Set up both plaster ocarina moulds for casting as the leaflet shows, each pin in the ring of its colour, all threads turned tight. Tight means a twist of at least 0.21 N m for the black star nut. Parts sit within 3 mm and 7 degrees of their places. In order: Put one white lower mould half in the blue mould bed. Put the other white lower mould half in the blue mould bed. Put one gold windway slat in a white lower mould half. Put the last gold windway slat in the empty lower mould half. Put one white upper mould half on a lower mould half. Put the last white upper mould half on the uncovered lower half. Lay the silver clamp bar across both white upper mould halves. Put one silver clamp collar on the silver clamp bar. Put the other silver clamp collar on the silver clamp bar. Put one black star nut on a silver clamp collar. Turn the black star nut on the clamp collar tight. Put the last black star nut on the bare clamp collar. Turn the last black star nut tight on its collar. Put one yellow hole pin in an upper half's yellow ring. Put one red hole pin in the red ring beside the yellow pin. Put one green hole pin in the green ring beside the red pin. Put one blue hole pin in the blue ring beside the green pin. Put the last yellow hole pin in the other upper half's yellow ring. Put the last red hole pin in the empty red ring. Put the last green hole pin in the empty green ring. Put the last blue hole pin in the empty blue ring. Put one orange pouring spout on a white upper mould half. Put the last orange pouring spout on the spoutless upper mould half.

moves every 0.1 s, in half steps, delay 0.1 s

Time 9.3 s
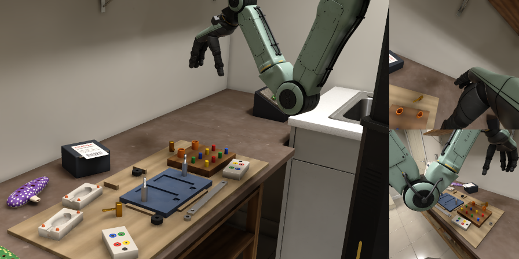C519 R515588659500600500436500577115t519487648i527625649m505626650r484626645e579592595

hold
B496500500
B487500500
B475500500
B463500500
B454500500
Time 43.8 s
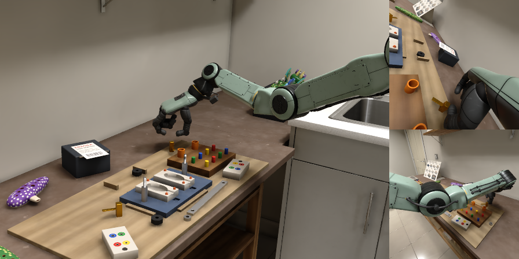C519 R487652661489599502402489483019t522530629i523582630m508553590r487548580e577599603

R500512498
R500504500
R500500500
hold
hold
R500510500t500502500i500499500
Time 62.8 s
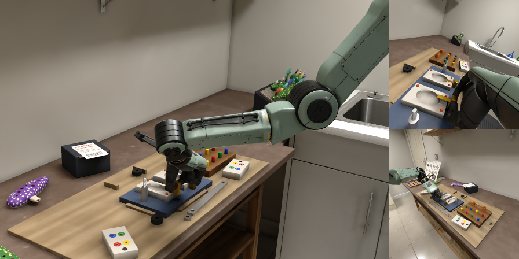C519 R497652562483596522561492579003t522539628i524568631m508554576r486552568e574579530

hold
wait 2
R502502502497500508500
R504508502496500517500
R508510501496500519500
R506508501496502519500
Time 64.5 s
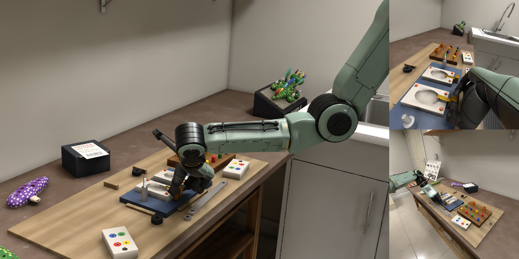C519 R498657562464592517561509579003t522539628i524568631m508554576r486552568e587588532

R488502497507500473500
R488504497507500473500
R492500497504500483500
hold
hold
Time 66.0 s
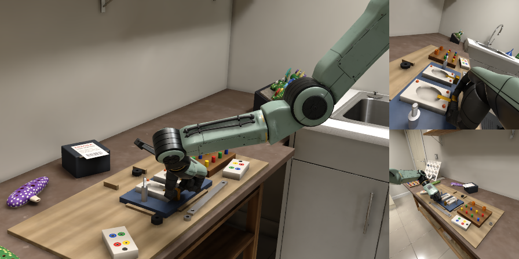C519 R497658562484596523563493578003t522538628i524567631m508554576r486552568e571578530

hold
Rt501506498i501494497
Rt500502499i500498499
Rt500499500i500501500
hold
Rt500499500i500501500
Rt500499500i500501500
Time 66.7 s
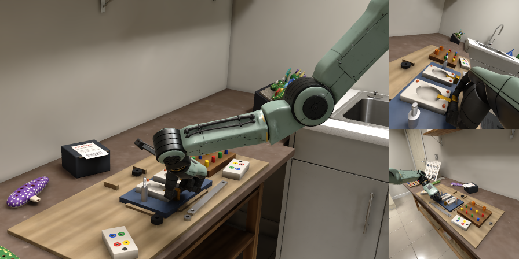C519 R497658562483596523562493578005t522537628i524569631m508554576r486552568e571577530

Rt500496500i499503500
Rt500492502i499509500m500499504r500498503
Rt500491501i498512499m500500507r501497507
Ri499510499m500500507r501497508
Rt500499499m500500507r500499507
Ri500502500m500499506r500500505
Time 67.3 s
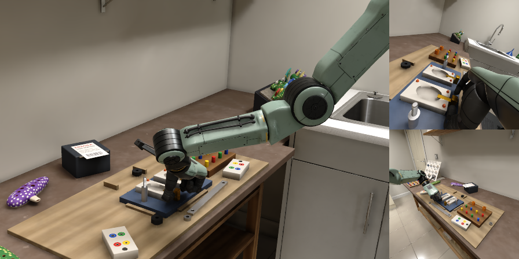C519 R497658562483596523562493578020t522528630i523581630m508553582r487549574e571577530

R500498500t500503499m500499505
R500486500m500500503r500500502
R500474498500498498500
R497462492498486498500m500500501
R490456485498474498500
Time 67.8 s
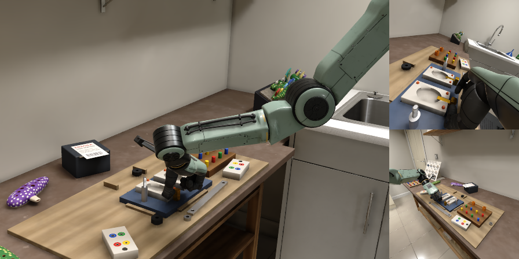C519 R496655562484596522562492578018t522530628i523583630m508553589r486549579e572578530

R490470483498474498500
R490490487500480498500
R495500493500488500500
hold
hold
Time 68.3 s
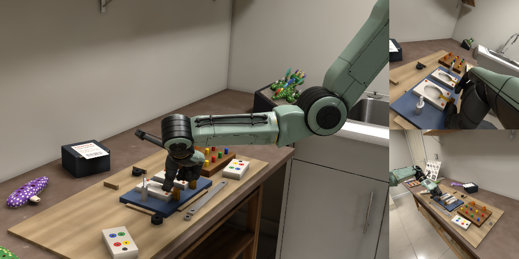C519 R494649558481597517546493589018t522530628i523583630m508552589r486549579e579583529

hold
hold
Rt501497505i499504507m500500505
Rt501486515i500518517m499502524
Rt501472520i503532519m498526549
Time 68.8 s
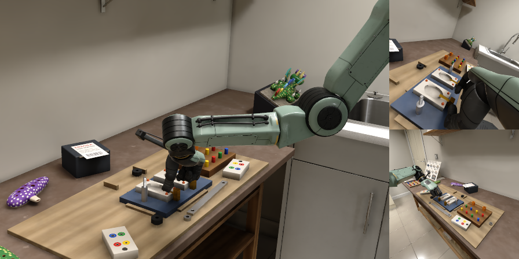C519 R494649558481597517545493589019t522530629i523584632m508552591r486549579e579583529

Rt501467514i505533510m499564552
Rt499471504i507523501m501562533
Rt497484499i506510499m502546510
Rt496492499m502520501
hold
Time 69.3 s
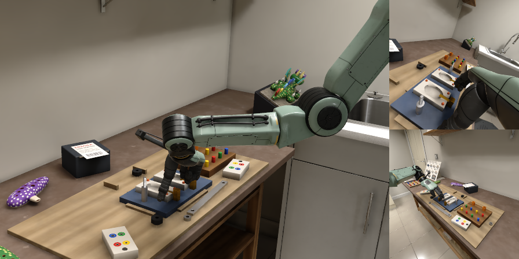C519 R494649558481597517545493589112t522490648i529625649m507616650r486549579e579583529

Rm500504500
R500498500500498500500t500503501i500498500m500499499
R497488492500486498500t500507502i500495501m500495500
R496480480498472496500t500510501i500493500m500491500
R495480470498456496500t500510500i500491500m500489500
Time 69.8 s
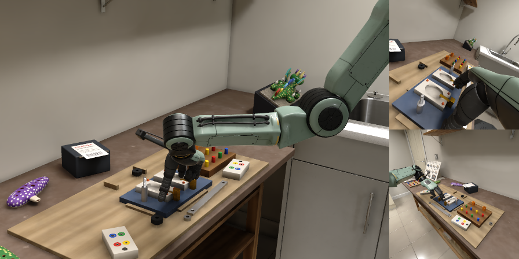C519 R494648557481597516541493591113t519490648i531622650m508623650r486549579e581584529

R492484463498442496500t500510500i500490500m500489500
R487490459497436494500t500509500i500490500m500489500
R483494458497436494500t500504500i500495500m500495500
R481498458499436494500t500500499i500501500m500500499
R479500458499436494500t500504500i500498500m500498500
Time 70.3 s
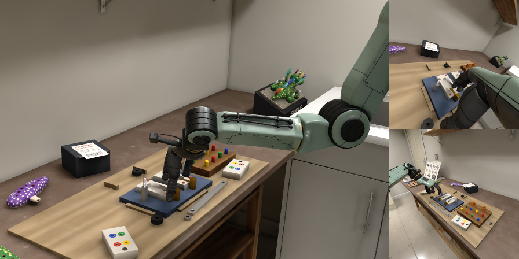C519 R491644546481598503489495599083t519505649i531608650m508607650r486549579e594590529

R477500458499436494500t500501500i500498500m500498500
R473500459500436496500t500502500i500499500m500499500
R471502459500438496500t500507500i500497500m500496500r500500498
R469502459502438496500t500500499i500499500m500499500r500499500
R465504458502436496500t500499500r500500501
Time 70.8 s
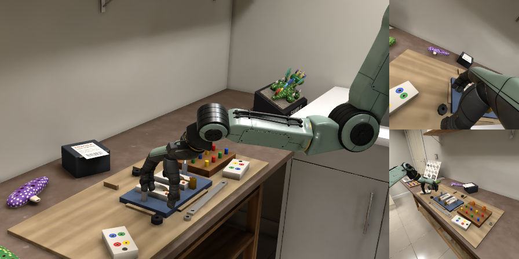C519 R484644534489599495433497575079t519508649i531607650m508606650r486549579e599592531

R463506458502436496500
R461506458504436498500m500501500
R461508458504436498500
R459508458504438498500
R457510459504440498500
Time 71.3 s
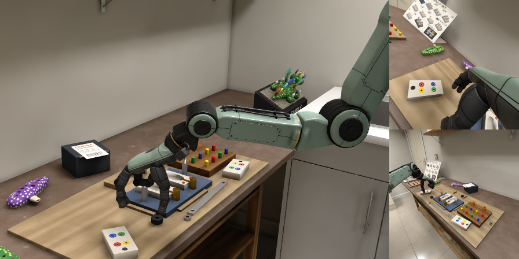C519 R475646522497600495402499521080t519507649i531606650m508605650r486549580e592590532

R455514461504442500500
R456516463504444500500
R462520470502452500500
R473522477500466502500
R485518488500482502500
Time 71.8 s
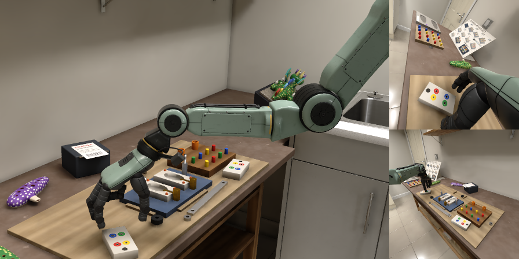C519 R463650512501600500405501468080t519507649i531606650m508605650r486549580e575581532

R496506496498494500500
hold
hold
R500500500500500500500
hold
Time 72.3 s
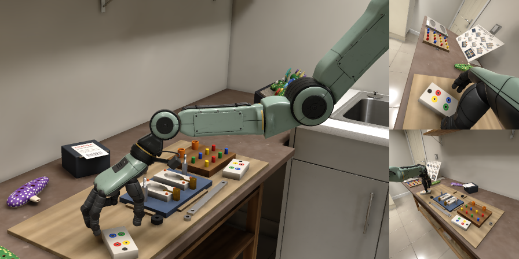C519 R462652510500600500408500460080t519507649i531606650m508605650r486549580e571578532

hold
R500500500
Rt500501500i500499500m500499500
R500512500t500504500i500496500m500496500
R498526498500498500500t500505500i500495500m500495500
R498532498t500505500i500495500m500495500
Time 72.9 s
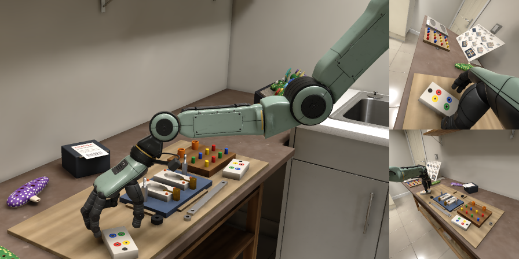C519 R461654510500600500408500460075t519509649i531603650m508603650r486549580e571578532

R498532500t500504500i500495500m500495500
R502524500t500504500i500495500m500495500
Rt500504500i500495500m500495500
Rt500504500i500495500m500495500
Rt500504500i500495500m500495500
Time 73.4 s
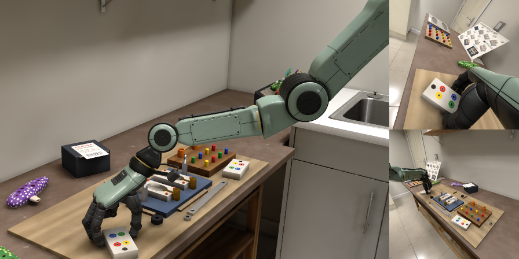C519 R461660510500600500409500459061t519515649i531596650m508596650r486549580e568575532

Rt500504500i500495500m500495500
Rt500504500i500495500m500495500
Rt500502500i500499500m500499500
Rt501513498i500495499m500495498r500500498
Rt502524496i499490498m500490497r500500496
Rt502529494i499487497m500487496
Rt502527495i499487498r500500496
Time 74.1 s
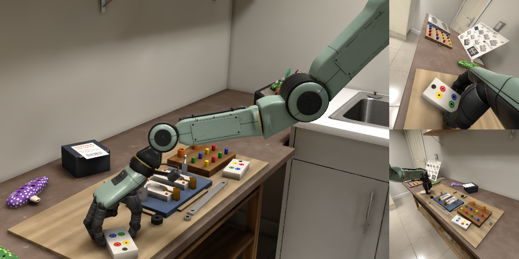C519 R461660510500600500409500459053t520519648i531591650m508591649r486549577e568576532

Rt502529494i499485497m499485496r500500497
Rr500500497
Rr500501497
hold
R500496502r500501497
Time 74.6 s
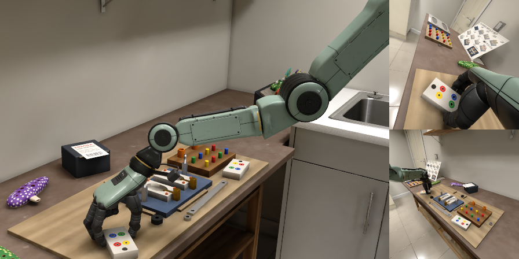C519 R461660510500600500409500459052t520519648i531590650m508590649r486549572e568576532

R500490502
R503474510500512500500r500501497
R510458521500528500500
R518452530500540500500
R518454538500548500500r500501499
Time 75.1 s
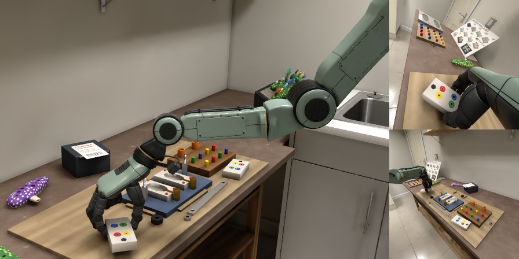C519 R463653513500600500404500473052t520519649i531590650m508590649r486551569e573579532

R519458542500554500500
R519462544500558500500
R520464548502560498500
R520464548502560498500
R521466546502560500500
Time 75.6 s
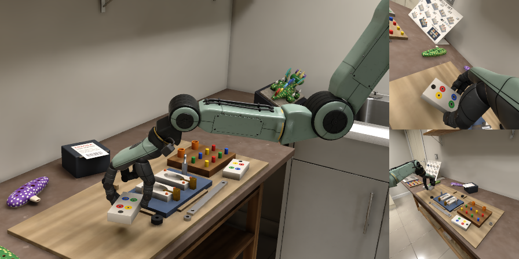C519 R468642525500600499403500526052t520519649i531590650m508590649r486552568e584586531

R522470548502560500500
R522472548502560498500
R520474548502560498500
R520476548502560498500
R522480548500560498500
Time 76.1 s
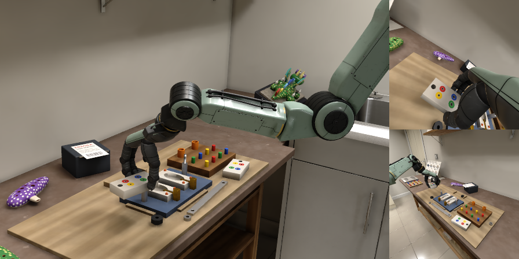C519 R474634538499600500433500575052t520519649i531590650m508590649r486552568e583586530

R521482546500562498500
R519484546502562498500
R520488548502560498500
R522494550502560498500
R522498550500560498500
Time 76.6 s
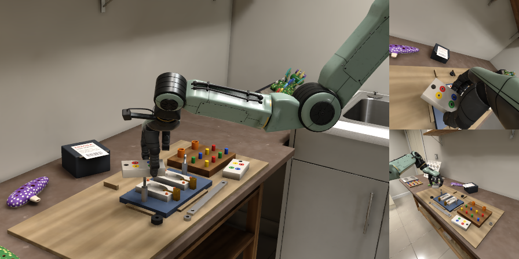C519 R480630551499600500486500599052t520519649i531590650m508590649r486552568e575581530

R522506548500560498500
R522518548500560498500
R519536544500556498500
R517550540500550498500
R511560527502534498500
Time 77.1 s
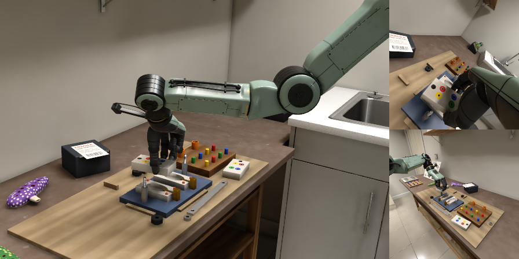C519 R485637564500600500541501591052t520519649i531590650m508590649r486552568e564572535

R506560513502516500500
R504540504500506500500
R502516500
R500504500
hold
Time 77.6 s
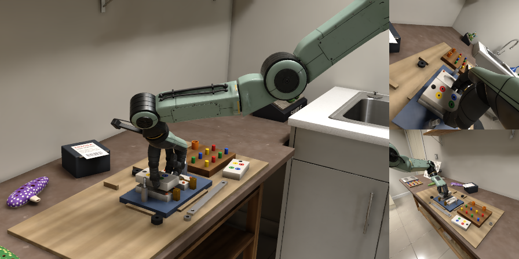C519 R487648567500600500552500586052t520519649i531590650m508590649r486552568e556565537

hold
hold
hold
R500506500500498504500
R502512502501498508500
R502512502
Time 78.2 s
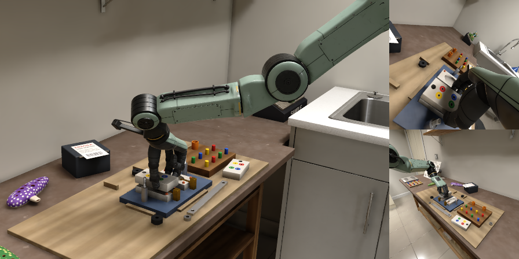C519 R486649567499600500551501586052t520519649i531590650m508590649r486552568e557565537

R500510500
R498508500
R500506500
R500502500
hold
